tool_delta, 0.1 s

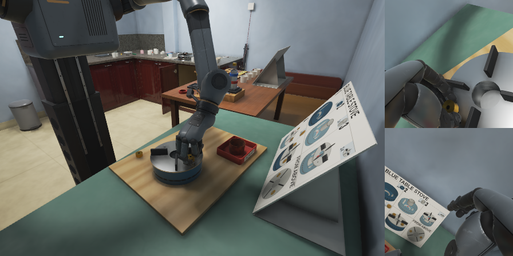R 68 -134 502, 0 100 0, 83 0 -56, 96, tips 17 -13 122, 29 106 124, 6 107 125, -18 107 121. L -9 340 454, 1 100 0, 59 0 81, 16, tips 17 -30 123, 25 -62 125, 6 -62 124, -14 -42 56. Camera 424, 0 47 88, 100 1 0

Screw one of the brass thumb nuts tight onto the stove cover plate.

R501500501500500500500 L497501499499500529485t500484495i500508497m500507497r500500500
